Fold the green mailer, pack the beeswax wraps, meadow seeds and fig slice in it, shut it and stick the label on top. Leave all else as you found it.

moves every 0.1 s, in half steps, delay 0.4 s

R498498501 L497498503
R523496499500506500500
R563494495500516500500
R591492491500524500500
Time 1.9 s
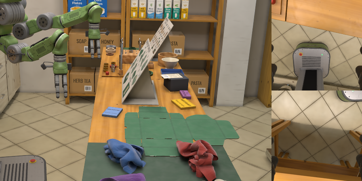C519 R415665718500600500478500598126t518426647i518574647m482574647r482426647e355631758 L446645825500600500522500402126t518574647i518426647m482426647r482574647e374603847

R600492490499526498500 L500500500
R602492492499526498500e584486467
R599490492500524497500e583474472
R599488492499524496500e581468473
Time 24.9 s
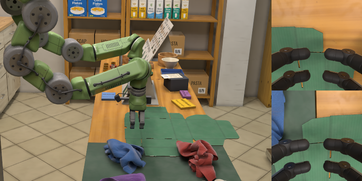C519 R507669627499599517496483598018t518483631i518517630m482517631r482483630e434620594 L504669713500598482498518598018t518517631i518483631m482483631r482517631e431611698

hold
L496498498
R500500500
L494498499
hold
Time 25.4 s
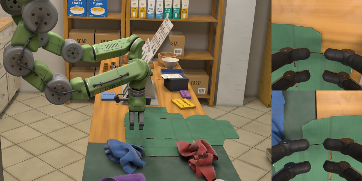C519 R506669627499599517497483598018t518483631i518517630m482517631r482483630e434620594 L504669714501598483496517598018t518517631i518483631m482483631r482517631e431611698

L497498500
hold
R497516497 L499516498
R500546490 L498546494
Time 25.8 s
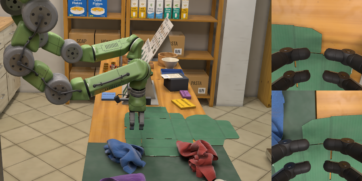C519 R507669627499599517497483598018t518483631i518517630m482517631r482483630e434620594 L503669714501598483497517598018t518517631i518483631m482483631r482517631e430611698

R501568486499500498500 L498568491503500500500
R501574486 L498574491
R500566487497500500500 L498568494
R498552491 L498552494
R499540496 L497538497
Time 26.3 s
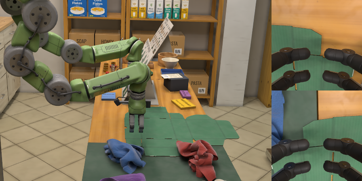C519 R507676626499599517497483599018t518483631i518517630m482517631r482483630e433623594 L503675713500598483497517598018t518517631i518483631m482483631r482517631e430612697

R497530500 L496530498
R497522500 L497520500
hold
Rt500498502r500498502 Lr500502501
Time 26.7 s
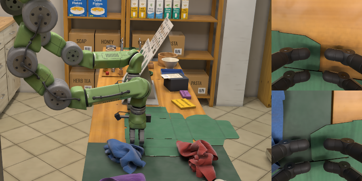C519 R507689624499599515496485599018t518483631i518517630m482517631r482483630e433626593 L503688712500599484497516599018t518517631i518483631m482483631r482517631e431613697

R496514501 L497512497
Rt500498503r500498503 Lt500502502r500503502
Lt500502503i500499500
R494510502t500498504r500497504 L496508495m500499500
